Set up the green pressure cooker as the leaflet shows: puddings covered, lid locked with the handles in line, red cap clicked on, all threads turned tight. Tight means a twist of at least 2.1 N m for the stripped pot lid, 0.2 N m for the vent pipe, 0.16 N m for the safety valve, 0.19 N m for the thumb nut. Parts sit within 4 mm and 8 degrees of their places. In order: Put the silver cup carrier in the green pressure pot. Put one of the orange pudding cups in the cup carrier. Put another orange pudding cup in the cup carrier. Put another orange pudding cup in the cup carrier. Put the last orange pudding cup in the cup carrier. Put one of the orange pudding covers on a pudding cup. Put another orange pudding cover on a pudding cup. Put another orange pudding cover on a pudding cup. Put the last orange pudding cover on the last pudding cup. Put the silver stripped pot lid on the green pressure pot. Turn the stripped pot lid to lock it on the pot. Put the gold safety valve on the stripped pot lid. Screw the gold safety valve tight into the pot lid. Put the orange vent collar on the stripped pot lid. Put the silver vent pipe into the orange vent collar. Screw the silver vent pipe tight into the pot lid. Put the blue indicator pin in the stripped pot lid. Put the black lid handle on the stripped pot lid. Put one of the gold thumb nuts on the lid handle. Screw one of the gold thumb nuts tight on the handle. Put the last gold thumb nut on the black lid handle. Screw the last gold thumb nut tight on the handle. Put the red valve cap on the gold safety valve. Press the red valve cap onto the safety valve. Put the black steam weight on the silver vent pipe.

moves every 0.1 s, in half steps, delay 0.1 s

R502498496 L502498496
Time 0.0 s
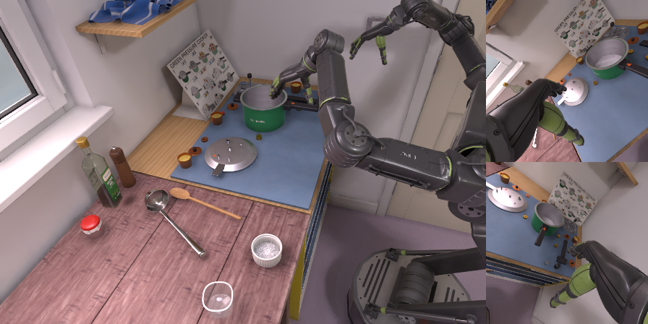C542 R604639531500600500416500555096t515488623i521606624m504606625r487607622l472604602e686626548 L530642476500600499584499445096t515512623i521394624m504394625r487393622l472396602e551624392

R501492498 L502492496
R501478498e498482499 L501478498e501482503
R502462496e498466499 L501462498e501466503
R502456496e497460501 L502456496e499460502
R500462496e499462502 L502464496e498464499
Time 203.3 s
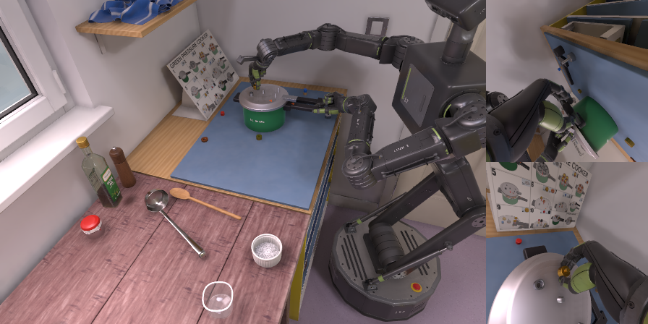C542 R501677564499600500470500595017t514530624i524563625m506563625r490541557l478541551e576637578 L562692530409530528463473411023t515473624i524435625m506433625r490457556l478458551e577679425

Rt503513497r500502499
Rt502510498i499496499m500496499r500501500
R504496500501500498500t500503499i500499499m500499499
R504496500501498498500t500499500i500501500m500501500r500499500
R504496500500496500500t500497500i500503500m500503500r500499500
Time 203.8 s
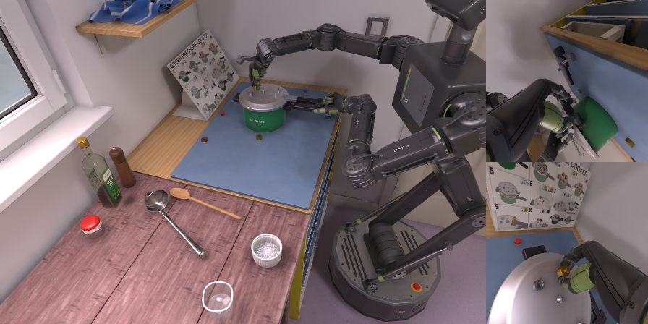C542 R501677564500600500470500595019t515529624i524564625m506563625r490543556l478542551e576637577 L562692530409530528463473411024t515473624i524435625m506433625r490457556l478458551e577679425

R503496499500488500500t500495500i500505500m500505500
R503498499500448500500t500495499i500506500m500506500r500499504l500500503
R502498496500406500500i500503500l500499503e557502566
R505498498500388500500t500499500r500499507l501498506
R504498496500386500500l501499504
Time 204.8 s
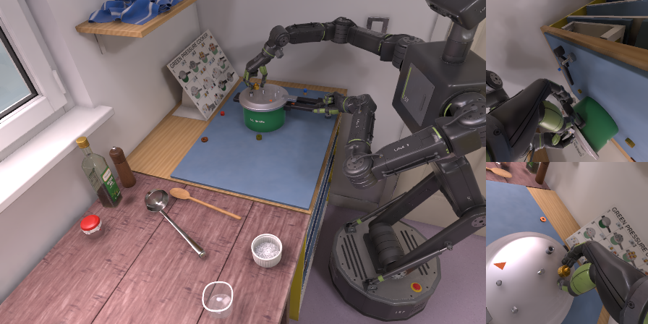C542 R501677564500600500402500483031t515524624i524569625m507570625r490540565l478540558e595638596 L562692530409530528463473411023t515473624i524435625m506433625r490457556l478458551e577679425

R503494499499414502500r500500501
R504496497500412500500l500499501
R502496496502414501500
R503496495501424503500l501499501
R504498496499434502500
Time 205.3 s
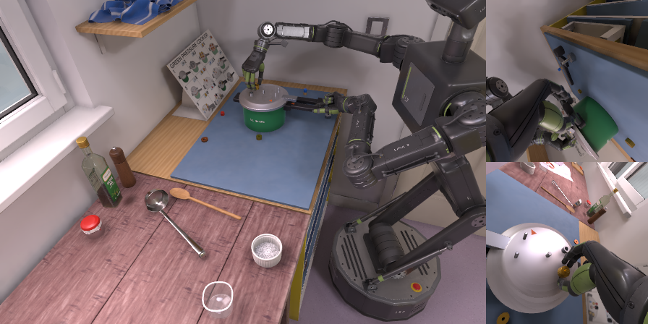C542 R501677564499600500444500417031t515524624i524569625m507570625r490540566l478539559e587640590 L562692530409530528463473411023t515473624i524435625m506433625r490457556l478458551e577678425

R504498500500438500500
R504496497502452501500
R504496496502476501500
hold
hold
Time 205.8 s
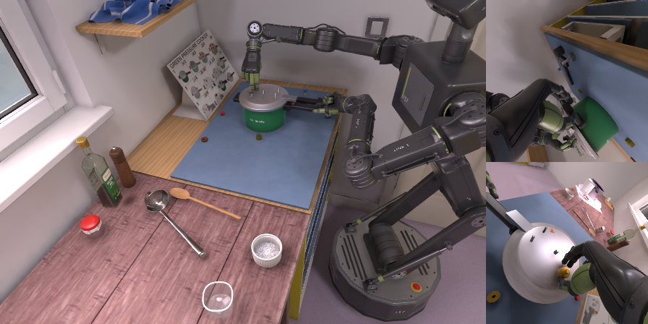C542 R501677563499600499481499402031t515524624i524569625m507570625r490540566l479539560e575638576 L562692530409530528463473411023t515472624i524435625m506433625r490457556l478458551e577678425

R504496500
hold
hold
R504498497500502500500t500505500i500496500m500496500
R505498498500504500500
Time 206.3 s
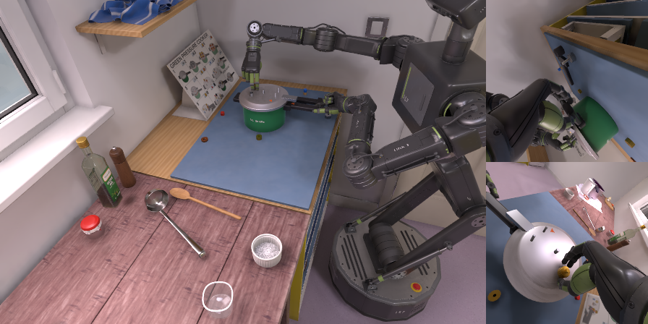C542 R501677564499600499481499402030t515524624i524569625m507570625r490540566l479539560e575637576 L562692530409530528463473411023t515473624i524435625m506433625r490457556l478458551e577678425

R505496498500506500500t500505500m500496500
R504496497500510500500t500504500i500496500m500496500
R504498497502532501500m500496500
R504498497502556501500t500505499i500499500m500499500e557512566
R505496498500568500500t502516495i499495498m499494497r500500497l500500498
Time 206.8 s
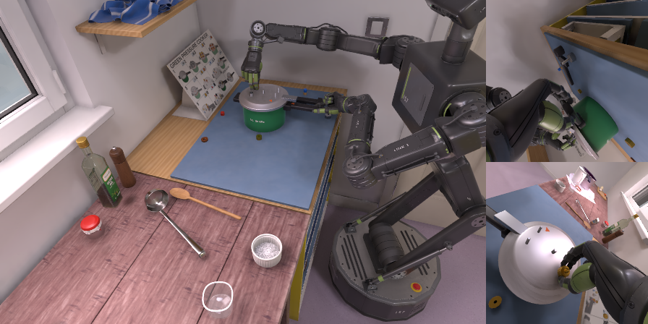C542 R501677564499600500468500405021t515528625i524564625m507564625r490540566l479539560e579639581 L562692530409530528463473411023t515472624i524435625m506433625r490457556l478458551e577678425

R505496498497576501500t503524491i498491497m499490495
R502496496499584502500t503520493i498491497r500500497l501500497
R502496496500588500500t503517495r500500497l501501497
R502494496500586500500t502514496i499492498m500491497r500500497e525484521
R502496496499586502500t502516495i498491498r500500497l500500498
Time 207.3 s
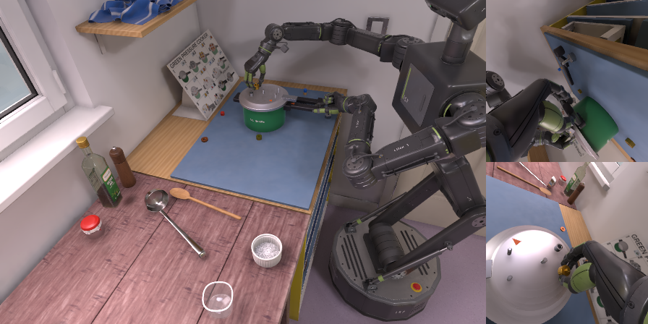C542 R501677564500600501413500451017t515532624i524564625m506564624r490540563l479539557e594639595 L562692531409530528463473411023t515472624i524435625m506433625r490457556l478458551e577679425

R502496496499588502500t502518494m500490497r500500497l500500498
R503496499498594499500t502517495i498492498m500491497l500500498
R503496499500602500500t502515495i499493498m500492497r500501497l500501498
R503496499500608500500t502514496l500501498
R502496501500614500500t502513496i499494498m499493497
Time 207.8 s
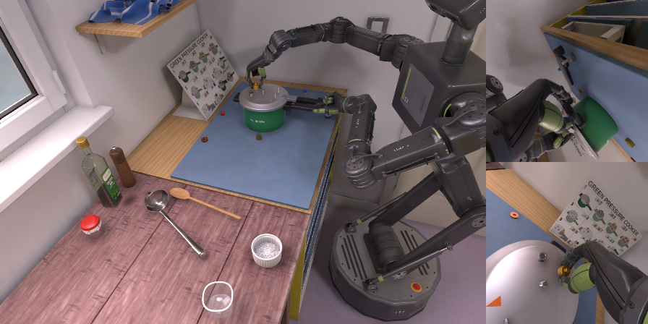C542 R501677564500600500410500544017t515531624i524563625m506564625r490541558l479540553e592636593 L562692530409530528463473411023t515472624i524435625m506433625r490457556l478458551e577679425

R502496501500616500500t502510498i499496499m499495498r499501498l500501498e429494427
R503496499502604501500t501508498i499497499m500496499
R504496500503562499500t501510498r500501499l500501499
R504496500501522498500t502511497i499496499r500502499
Rt502509497i499497499
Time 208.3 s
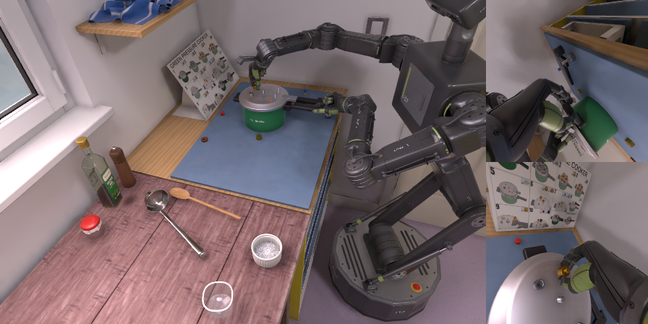C542 R501677564500600500470500595018t515530624i524563625m506563625r490542556l478542551e576636578 L562692530409530528463473411023t515472624i524435625m506433625r490457556l478458551e577678425

Rm500496498
Rt501507498m500497499
R503496499500496500500t500502500i500499500m500499500r500499500
R501496498t500499500i500502500m500502500
R501496498500494500500t500497500i500504500m500504500
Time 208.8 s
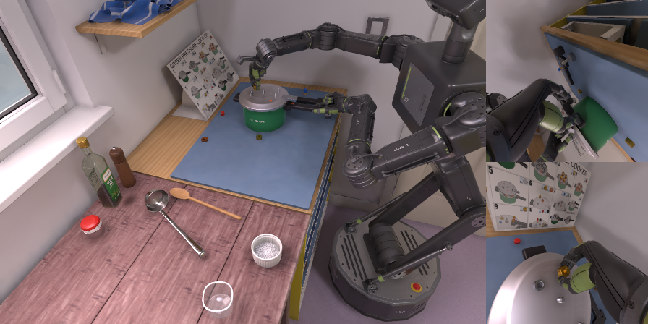C542 R501677564500600500470500595019t515529625i524563625m506563625r490543556l478542551e576636577 L562692530409530528463473411023t515473624i524435625m506433625r490457556l478458551e577678425

R502496496500484500500t500495500i500506500m500506500
R504498497500444500500t500495500m500506500r500500503l500499501
R504498497500404500500t500497500m500503500r500499504l501498505e559498567
R505498498499388502500t500499500r500498507l500498504
R506496496497386501500r500500505l501498504
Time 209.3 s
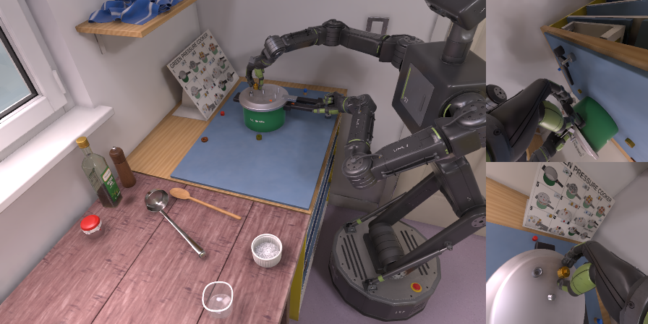C542 R501677564500600501427500569031t515523625i524569625m506570625r490542559l478540554e583635585 L562692530409530528463473411023t515473624i524436625m506433625r490457556l478458551e577679425

R504496496500394500500r500500504l500499505
R503496495499402502500r500500502
R503496495499408502500r500500502
R503496499499412502500r500500502
R503496499499414502500r500500502
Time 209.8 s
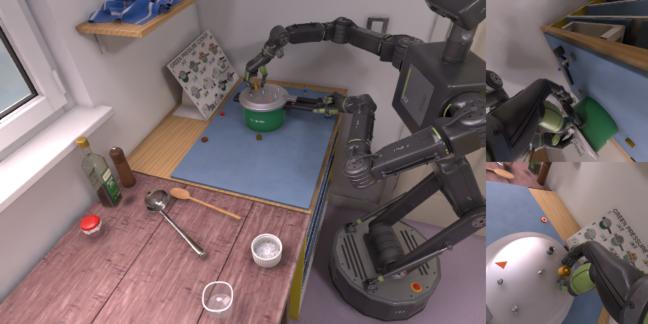C542 R501677564500600501402500481031t515523625i524570625m506570625r490541564l478539559e595638596 L562692530409530528463473411023t515473624i524436625m506433625r490457556l478458551e577679425

R504496497499414502500r500499501e473504482
R504498497500412500500l501500500
R504496497500416500500
R504498496500424500500
R504496497501432503500
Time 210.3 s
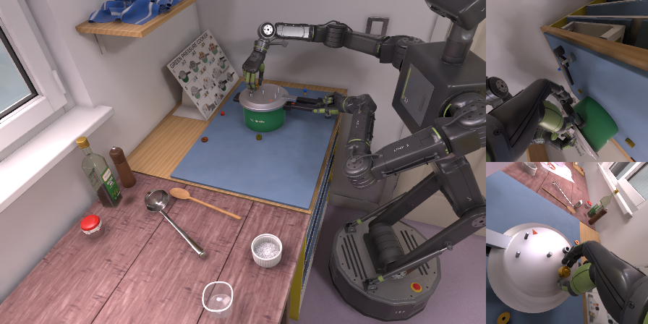C542 R501677564500600499445499417031t515523625i524570625m506570625r490540566l479539559e588640590 L562692530409530528463473411023t515473624i524436625m506433625r490457556l478458551e577679425

R503496499501436503500
R504496500500456500500
R506496496500482500500
R505496498502496501500
hold
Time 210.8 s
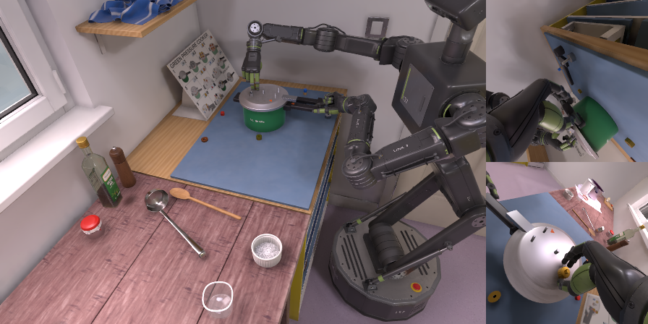C542 R501677564499600499481498402031t515523625i524570625m506570625r490540566l479539559e576638576 L562692530409530528463473411023t515473624i524435625m506433625r490457556l478458551e577679425

hold
R504498497503502499500t500503500i500498500m500498500
R505498498500504500500t500513500i500489500m500488500
R506496496500506500500i500489500
R505498498500510500500t500504499i499499500m500498500
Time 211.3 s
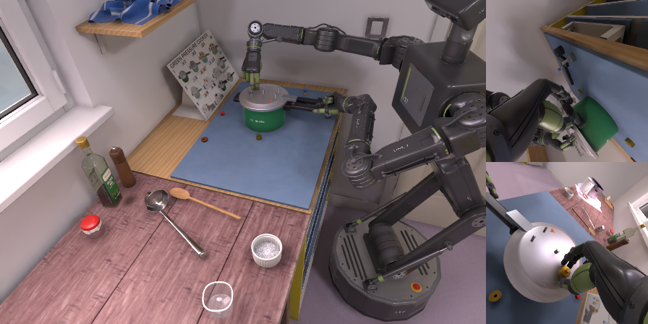C542 R501677564499600499480499402025t515527625i524567625m506566625r490540566l479539559e576638577 L562692530409530528463473411023t515473624i524435625m506433625r490457556l478458551e577679425

R505498498500534500500t502515494i498497498m499495496r500500498l500501499
R504498497500558500500t503527489i498491496m499489493r500500497l500500497e553508564
R504496497500572500500t504529488i498488495m499486493l501500497
R504496497500582500500t502520493i499491497m500489495r500500497l501500497
R502496496500588500500t502522492i499490497m500488495r500500497
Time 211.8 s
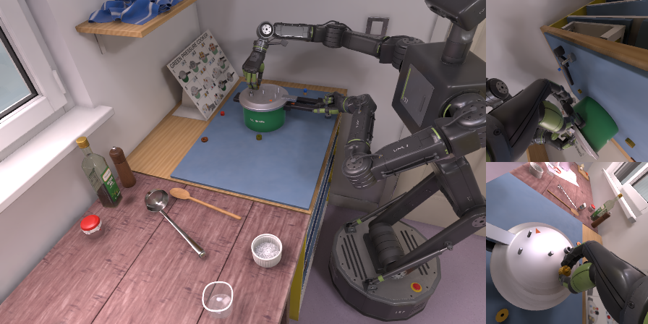C542 R501677564500600500444500417016t515532624i523563625m506564625r490540563l479539557e587640589 L562692531409530528463473411023t515473624i524436625m506433625r490457556l478458551e577679425

R502494496499588502500t503525490i499489496m500486494l500500498
R502496496499586502500t503529487i498487495m499484493r500500497l500500498
R502496496500586500500l500500498
R501494498500588500500r500501497l500501498
R501496498500592500500l500501498
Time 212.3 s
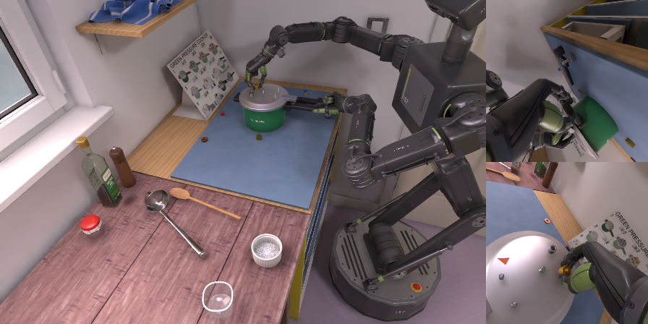C542 R501678564500600500401500484016t515533624i524562624m506564625r491540559l479539554e596638596 L562692530409530528463473411023t515473624i524436625m506433625r490457556l478458551e577679425

R500496500500596500500e461484470
R500494500500588500500r499501499l500501499
R502494501502578501500t503525490i498489497m499486494r499501499l500501499
R501494503502572501500t503526489i498489496
R502494501500570500500t502520492i498492497m500489495r500501499l500501499
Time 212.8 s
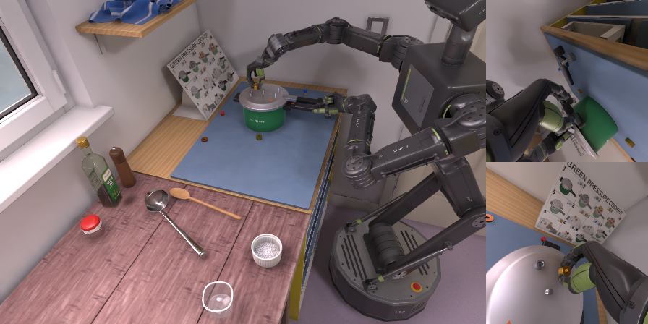C542 R501678563500600500421500561016t515532624i524562624m506564625r490541557l478541551e587635589 L562692530409530528463473411023t515473624i524436625m506433625r490457556l478458551e577679425

R504496502500570500500t502524491i498490497m500488495
R504494502500568500500t502525490m500487494r500502499
R504494500500548500500t503524490i499491497 Lt500488496i500503499
R506494501500522500500t505528488i499490496m499485493
R506494501t507529488i498490496m499484493
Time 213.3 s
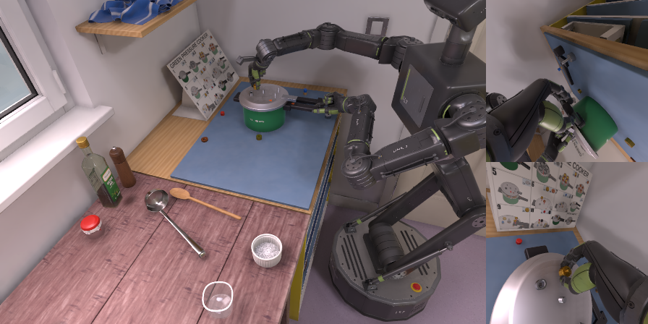C542 R500678564500600500469500595016t512532623i523561624m506565625r490543556l478542551e576635577 L561692530409530528463473411023t515472624i524436625m506433625r490457556l478458551e577679425

Lt500489497i499502500
Rt507527490i498491497m499485493 Lt499492498i499501500m500507498
R506496501500498500500t503513496i500496498m500493497e498494499
R506496501500496500500t500499500i501500500m500501500 Lt499491498
R504498500500494500500t500498500i500503500m500503500 Lt499492498
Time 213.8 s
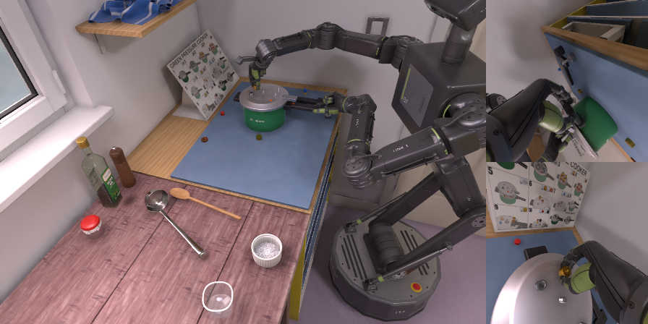C542 R501678564500600501470499595017t512531624i524561624m506565625r490543556l478542551e576635577 L562692530409530528463473411024t515473624i524435626m506433625r490457556l478458551e577679425

R504498500498492499500t500496500i500504500m500505500 Lt500491498i499503499
R504498497498464499500t501494500i500507500m500505500r500499502l500499501
R502496496500422500500t502494500i500507501m500502500r500498506l501498505 Lt500489497m499508497
R504496497500398500500t502497500i499504501r500498504l500498504e558500564
R506496496500392500500r500497504l501498506 Lt500488497i499503499m500509497
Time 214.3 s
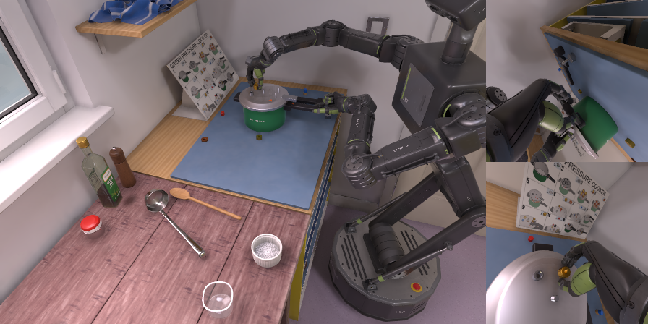C542 R501677564500600500435500576031t513523624i524569625m506570625r490542559l478540553e582635584 L562692531409530528463473411024t515473624i524436625m506433625r490457556l478458551e577679425

R505496494500394500500t501501500r500498504 Li499504499m500509497
R503498495499398502500l501500504
R502498496499424502500l500500502
R502498496499464502500r500500502
Rl500500501
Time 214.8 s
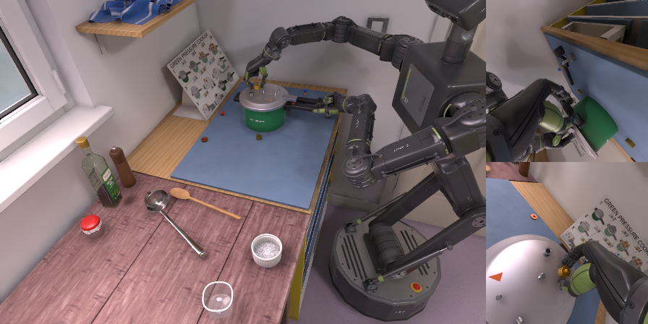C542 R501677564500600501400500503030t514524624i523569625m506570625r490539564l479539559e595637595 L562692531409530528463473411023t515473624i524436625m506433625r490457556l478458551e577679425

hold
R504496497r500501501
Rt500511500i500489500m500489500
hold
Rt500510500i500492500m500490500
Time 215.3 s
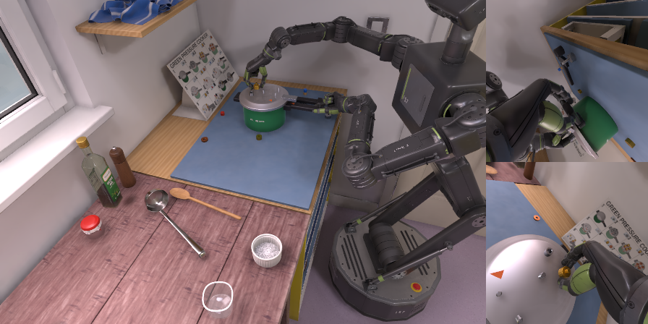C542 R501678564499600500400499502021t514528624i524564626m506564625r490540566l478539560e595637596 L562692530409530528463473411023t515473624i524436625m506433625r490457556l478458551e577679425

Rt501505499i500497499m500498499
Rt502518494i498492497m500492496r500500498l501500498
Rt504530487i498486494m499486492r500500497l501500497
R504498497500510500500t504532486i497484494m499484492
R502498496500528500500t505533486i497483494m499483492r500500497l501500497
R501496498500542500500i497483494r500500497
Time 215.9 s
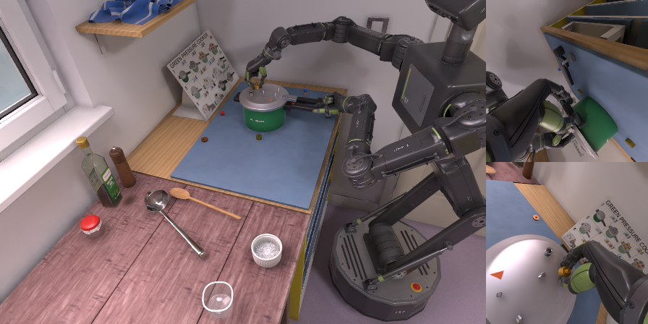C542 R501678564500600500400499505016t514530624i524561625m506563625r490540563l479539557e595637596 L562692531409530528463473411023t515473624i524436625m506433625r490457556l478458551e577679425

R501496498500546500500l500500498e484492488
R503496499500546500500t506530488i498486495m499484493r500500497l500500498
R504496502502546501500t505525491i498491497m500486494l500500498
R504496502502536501500t507527489i497491496m499485493r500501497l500501498
R504496502500518500500t509529488i497490496m499483492l500501498
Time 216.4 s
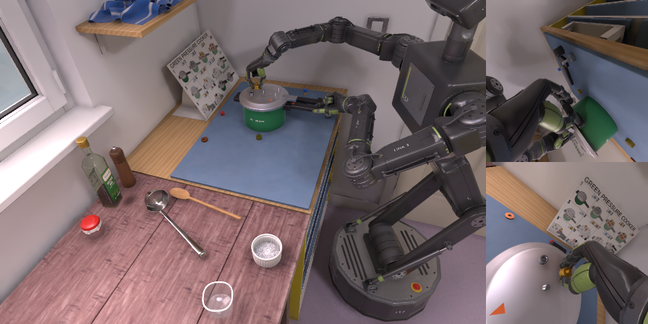C542 R501678563499600500409500540015t511531624i524558625m506563625r490540560l479539554e590636592 L562692530409530528463473411023t515473624i524436625m506433625r490457556l478458551e577678425

hold
Rt510529488r499501499l500501499
Rt511529488r499501499l500501499
R504496502501508498500
R504496502501522498500
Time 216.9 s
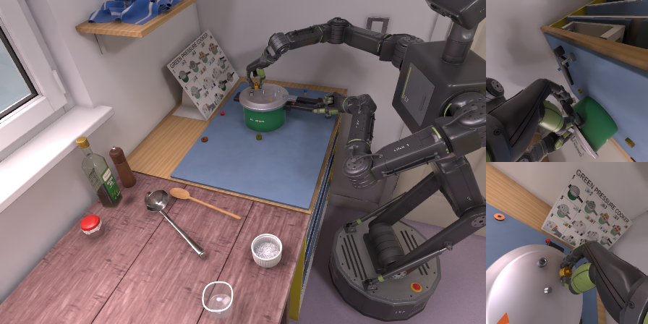C542 R501678563499600500414499551015t511531624i524558625m506564626r490541557l478541552e589636591 L562692530409530528463473411023t515473624i524436625m506433625r490457556l478458551e577678425

R504496502500530500500r500501499l500501499
R505496503500534500500e480492481 Le498500499
R505496503500528500500
hold
Rt512529488m500481491r500501500
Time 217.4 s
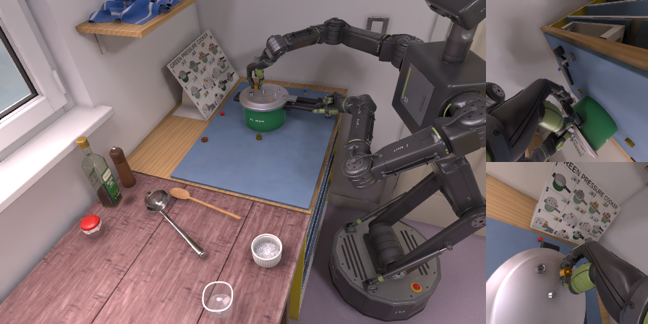C542 R500678563499600500428499569014t511531624i523557625m506564626r490542556l478542551e585635587 L562692530409530528463473411023t515473624i524436625m506433625r490457556l478458551e577678425

hold
R506496501
R504496500501510498500
R504496500501522498500
R506496501500530500500
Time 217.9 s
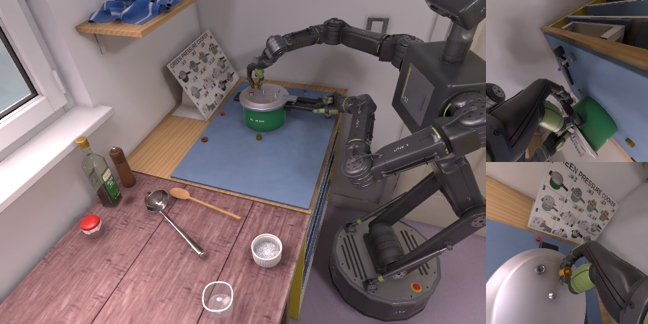C542 R500678564499600501431499572015t513531624i524557625m509564626r490543556l478542551e584635587 L562692530409530528463473411023t515473624i524436625m506433625r490457556l478458551e577678425

R506496501500532500500t512528489i498491497m496480491
R505496503498526499500
R506496501498514499500
hold
R509498500501502498500t501519492m499479490
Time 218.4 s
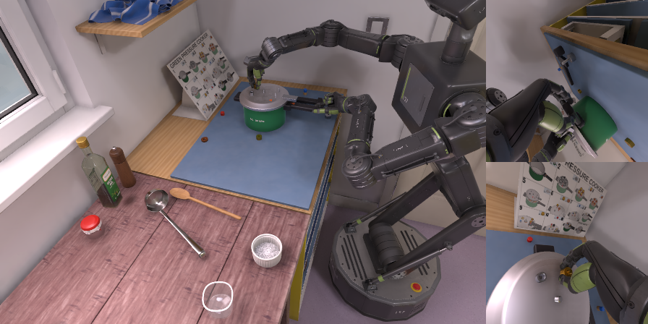C542 R500678564499600500448500585007t521537623i523555624m506564626r490543556l478542551e581635583 L562692530409530528463473411023t515473624i524436625m506433625r490457556l478458551e577678425

Rt493508497i498492497m500485494
Rt495504499i499493497m500488495l500499501
R511496492499498497500t493493503i500501499m501496498r500498503l500500503 Lt499487497i499502500
R510498494499494497500t491479505i501510500m501506499r500497506l501498506
R510498494500494500500t491474507i501512501m501509500r500498509l501498505
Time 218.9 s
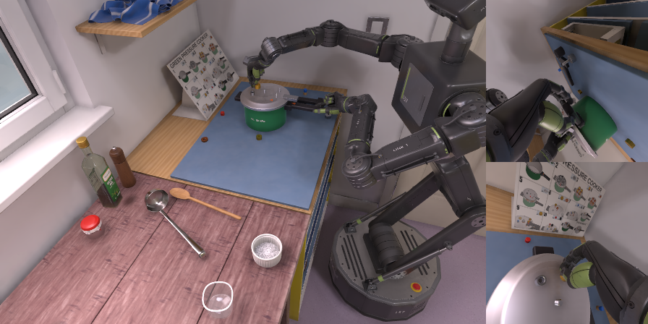C542 R500678565499600501448499586000t524550618i523557625m505561626r490543557l478542552e580635583 L562692530409530529463473411023t515473624i524436625m506434625r490457556l478458551e577679425

R510498494500494500500t489470507m501509500
R507500499501492498500t489475503r500500504l500500502
R501500498498470499500t496491500i500502500m500501500l500500502
R500500496498438499500t500501500r500500501
R502498496500416500500t502505500e549502546
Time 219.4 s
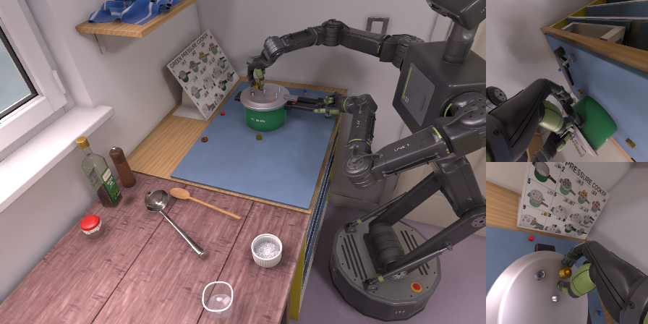C542 R501678564500600500438500578037t513518624i524569626m506571625r490540566l478540558e583635585 L562692530409530529463473411023t515472624i524436626m506433625r490457556l478458551e577678425

R504496497500408500500t502505500l501500501
R504496497499428502500
R502496496499466502500
Rl500499501
hold
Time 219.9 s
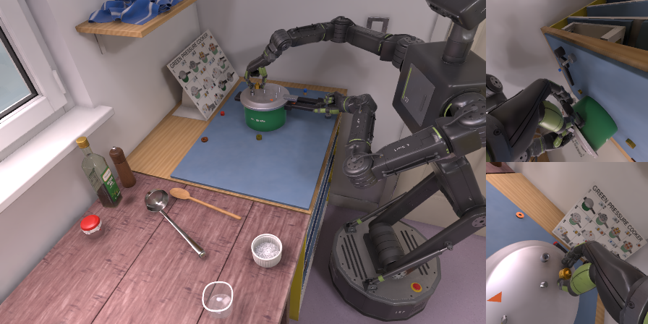C542 R501678564500600500403500526031t515524624i524570626m506570625r490540566l479540559e593636594 L562692531409530529463473411023t515472624i524436626m506433625r490457556l478458551e577679425

hold
hold
hold
R500498500
hold
